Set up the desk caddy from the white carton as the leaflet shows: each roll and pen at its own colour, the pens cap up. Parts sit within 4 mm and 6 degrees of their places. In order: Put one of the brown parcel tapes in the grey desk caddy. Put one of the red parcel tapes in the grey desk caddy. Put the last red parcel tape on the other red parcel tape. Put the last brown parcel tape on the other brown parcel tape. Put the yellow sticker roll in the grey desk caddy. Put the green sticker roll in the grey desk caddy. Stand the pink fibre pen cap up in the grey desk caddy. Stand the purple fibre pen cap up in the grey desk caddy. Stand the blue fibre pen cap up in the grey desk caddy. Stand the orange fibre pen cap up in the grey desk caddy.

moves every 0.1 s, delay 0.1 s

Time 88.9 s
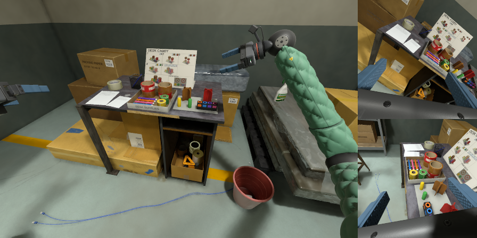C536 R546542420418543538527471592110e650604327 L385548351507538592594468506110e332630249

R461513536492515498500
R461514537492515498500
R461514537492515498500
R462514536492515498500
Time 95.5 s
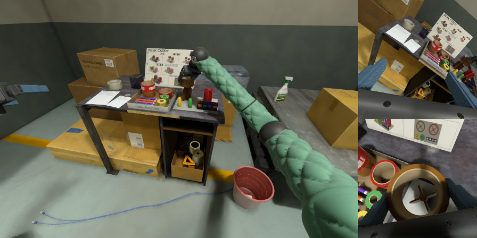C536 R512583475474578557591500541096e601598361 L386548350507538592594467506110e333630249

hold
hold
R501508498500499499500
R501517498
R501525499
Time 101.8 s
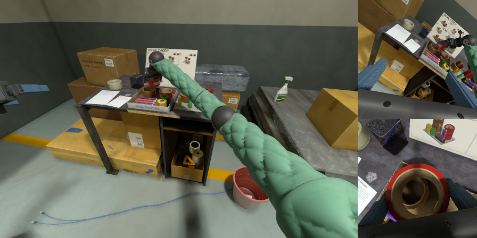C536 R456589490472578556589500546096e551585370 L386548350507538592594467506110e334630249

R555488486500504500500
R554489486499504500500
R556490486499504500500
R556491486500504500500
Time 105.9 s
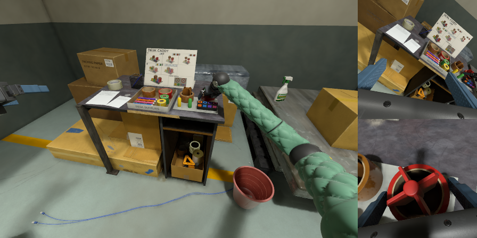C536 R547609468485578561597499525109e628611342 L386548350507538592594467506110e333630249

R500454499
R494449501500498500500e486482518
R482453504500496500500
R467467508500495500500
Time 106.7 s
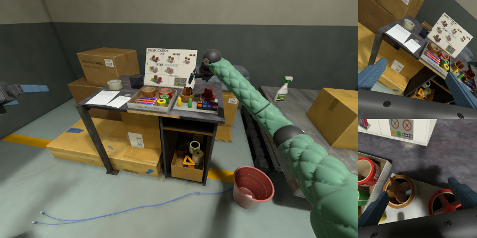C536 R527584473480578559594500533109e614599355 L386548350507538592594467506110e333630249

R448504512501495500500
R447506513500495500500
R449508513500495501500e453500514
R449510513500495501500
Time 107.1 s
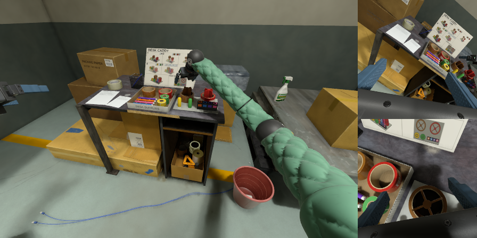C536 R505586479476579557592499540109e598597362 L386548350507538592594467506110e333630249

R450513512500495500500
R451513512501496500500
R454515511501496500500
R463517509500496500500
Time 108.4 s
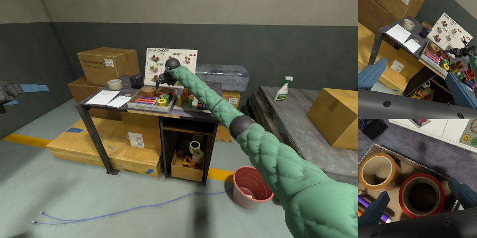C536 R475599487470578554588500548109e571596367 L386548350507538592594467506110e333630249

R502524500e493514495
R502521499
R501517498
R501509499
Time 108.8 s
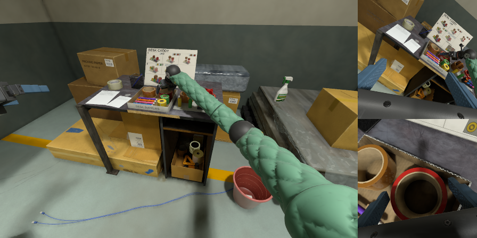C536 R475609487470579554588500548109e571602365 L386548350507538592594467506110e333630249

R500503499
hold
R501498499500500500476
hold
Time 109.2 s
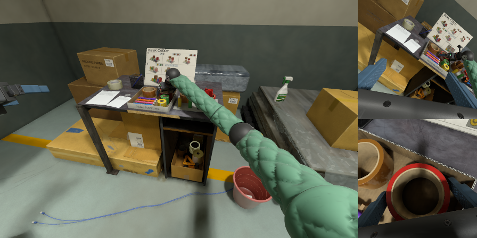C536 R475612487470578554588500548109e571603365 L386548350507538592594467506110e333630249

hold
hold
hold
hold
R501485499
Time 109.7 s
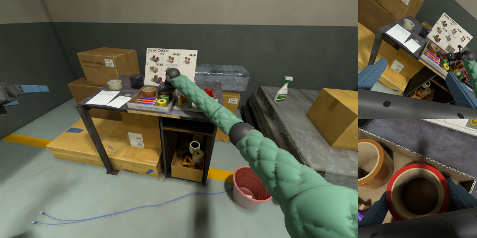C536 R475612487470579554588500548097e571603365 L386548350507538592594467506110e333630249

R501470499
R501453499500501500500
R505446498500502500500
R521451494500504500500
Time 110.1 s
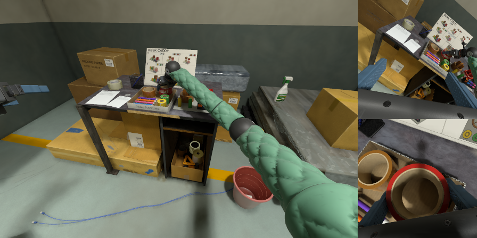C536 R475599487471579554588500547097e571598367 L386548350507538592594467506110e333630249

R541465489500505500500e523496499
R554476486500505500500
R556483485500505500500
R558486484500506500500
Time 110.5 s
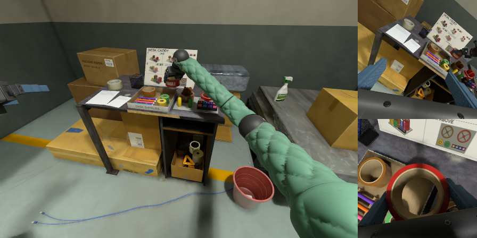C536 R491586483475578557591499542097e581594367 L386548350507538592594467506110e333630249

R558489483500506500500
R560490483500505500500
R558492484500505500500
R560494484499505500500e537507484
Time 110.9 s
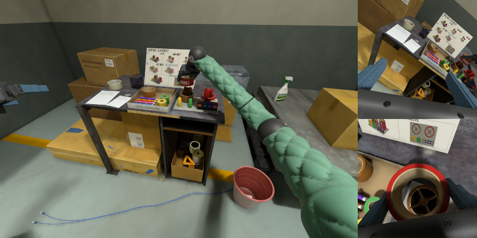C536 R514581477479578559594499535097e599595362 L386548350507538592594467506110e333630249

R559497484499505501500
R558499484500505500500
R554503485500505500500
R543506488500504500500
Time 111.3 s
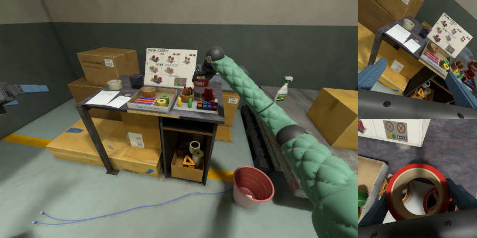C536 R537581470483578560596499528097e616598355 L386548350507538592594467506110e333630249

R527509492
R513507496
hold
hold
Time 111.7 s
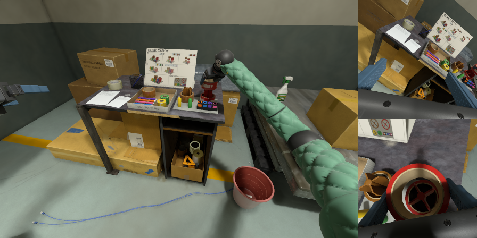C536 R547584468485578560597500525097e626600349 L385548350507538592594467506110e333630249

hold
R501507498500501500500 L501498498
R501517498
R501527499
R501527500
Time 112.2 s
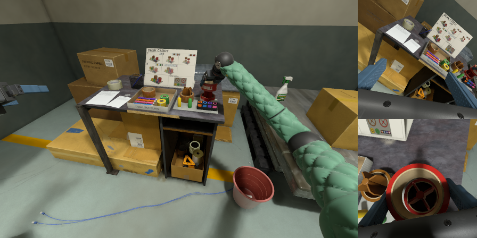C536 R547588468485579560597500524097e626601348 L386548350507538592594467506110e333630249

R501524499
R501514499
R501507498
hold
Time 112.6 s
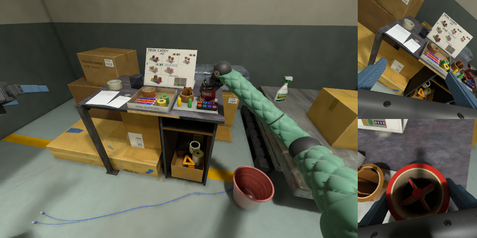C536 R547598468485579560597500524097e627606345 L386548350507538592594467506110e333630249

R500498499
hold
hold
hold
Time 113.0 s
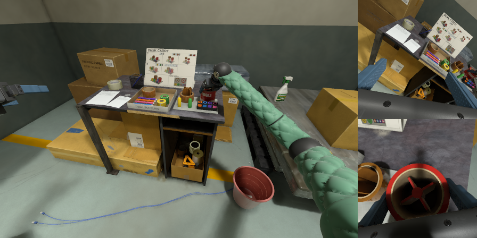C536 R547598468485579560597500524097e628606345 L386548350507538592594467506110e333630249

R501498499500500500513
hold
hold
hold
R501492499
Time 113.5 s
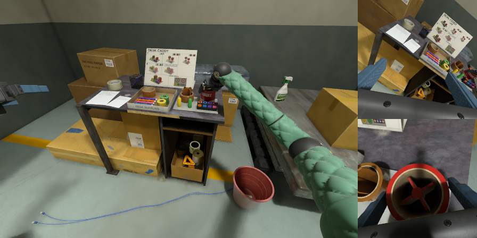C536 R547598468485579560597500524110e628606345 L386548350507538592594467506110e333630249

R501480499e492496507
R500464499
R499452499500499500500
R490453502500498500500
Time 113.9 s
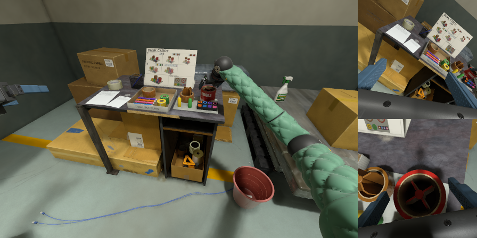C536 R547589468485579560597500524110e626604347 L386548350507538592594467506110e333630249

R471466507500497500500
R453485511500496500500
R445495513501496500500
R444501513501496500500
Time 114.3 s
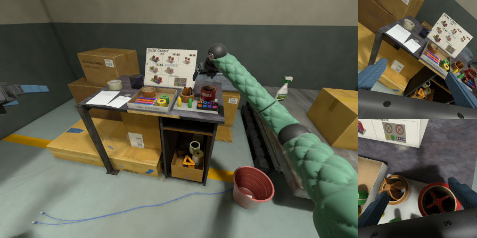C536 R534578471482579559596500529110e618596355 L386548350507538592594467506110e333630249

R446504513500496500500
R447505513500496501500e453500517
R444506513501496501500e452501515
R444508512501497500500e452500513
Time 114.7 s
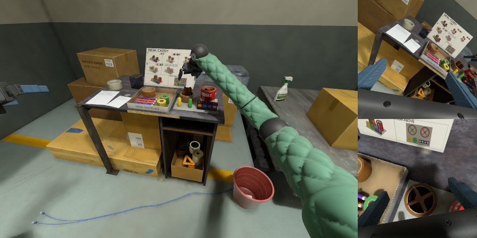C536 R511580477479579558594500534110e601595362 L386548350507538592594467506110e333630249

R447507513501497500500e453497512
R445509512501496500500
R447510513501496500500
R448510512500496501500
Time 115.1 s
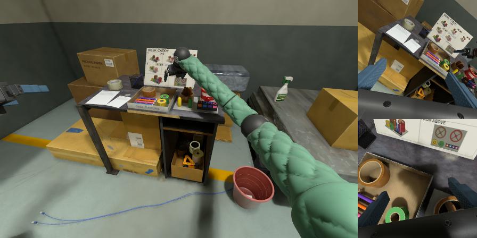C536 R488584482476578558592499539110e583593367 L386548350507538592594467506110e333630249

R446510513500496501500
R446511512501496501500
R447512512501496500500
R449514512501497500500
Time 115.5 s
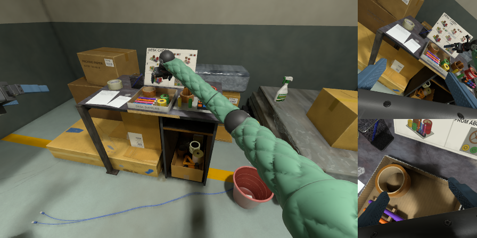C536 R466589488473578556590500544110e565590370 L386548350507538592594467506110e333630249

R451515512501497500500e443490499
R459517510501497501500
R472515506
R486511503
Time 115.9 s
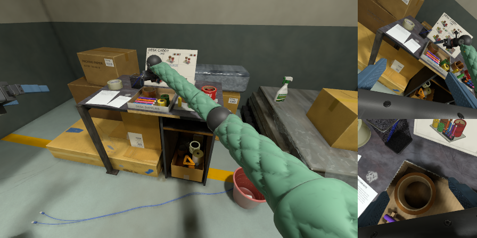C536 R447597492470578555588500548110e546586370 L386548350507538592594467506110e334630249

hold
R500499499500500500500
hold
hold
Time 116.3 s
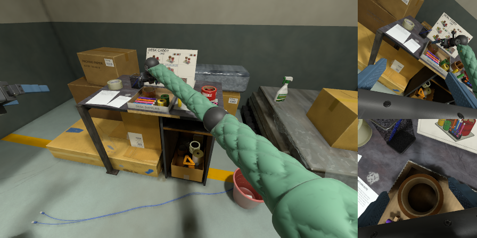C536 R444599493470578555588500548110e542586369 L386548350507538592594467506110e333630249

R501508499
R501518499
R501525499
R501523500
